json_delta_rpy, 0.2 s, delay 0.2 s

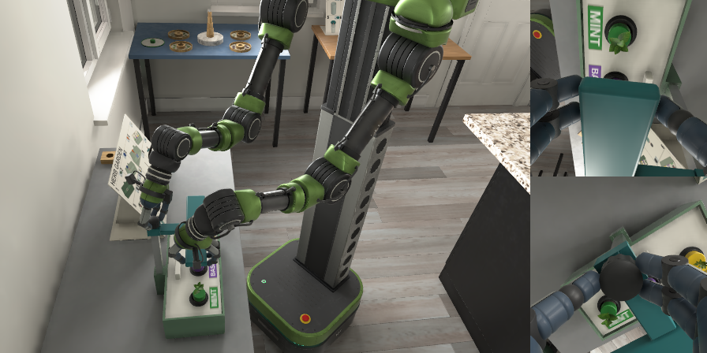R 699 -72 1102, 8 -15 -99, -89 -45 0, 26, tips 0 -21 144, 12 21 147, -12 22 146. L 675 82 1064, -13 -16 -98, 80 -59 0, 50, tips 0 33 145, 12 -33 146, -12 -34 146. Base. Camera 1056 655 1916, -56 -52 -64, -72 70 6

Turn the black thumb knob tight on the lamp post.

{"right": {"position": {"x": -0.5, "y": -1.1, "z": -0.1}, "rotation": {"roll": -0.3, "pitch": 0.2, "yaw": 21.0}, "grip": 0.21}, "left": {"position": {"x": -0.4, "y": 0.2, "z": 0.2}, "grip": 0.28}}
